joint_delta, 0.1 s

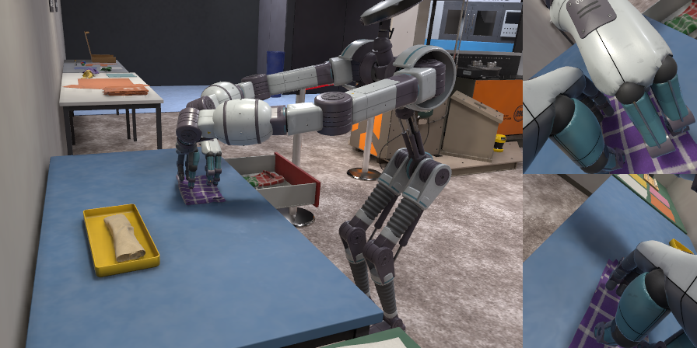R joints 102 22 -82 69 102 -59 -48, 834 60 894, 3 1 -100, 7 100 1, 57, tips 21 19 153, 30 97 155, 6 97 154. L joints 105 19 -85 45 117 -69 -73, 916 62 894, 1 0 -100, 0 100 0, 57, tips 21 -20 153, 30 -97 155, 6 -97 154. Torso joints 451. Base. Camera 1239 1518 1433, -36 -87 -33, -93 37 4

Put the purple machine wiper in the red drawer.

R495499501497497503496499t500500500i500500500m500500500 L493480508465504482455499t500500500i500500500 B500500500
